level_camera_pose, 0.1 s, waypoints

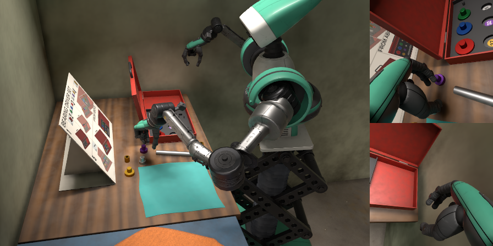R 56 606 1599, 0 100 1, -97 0 26, 36, tips 15 21 125, 24 72 126, 6 72 125, -10 40 66, -21 40 59. L -115 743 1086, 0 100 -1, 66 -1 -75, 36, tips 15 -21 124, 23 -72 126, 7 -72 125, -10 -41 66, -22 -40 59. Base. Camera 810, 1 51 86, 100 -3 0
R514651650500600501403500526036t500500500i500500500m500500500r500500500l500500500 L471686522500600499566499425036t500500500i500500500m500500500r500500500l500500500 B500500500

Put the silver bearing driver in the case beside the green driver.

R514651650500600501404500526037r500500499 L465686512500600499565499424035i500501500l501500500 B500499500
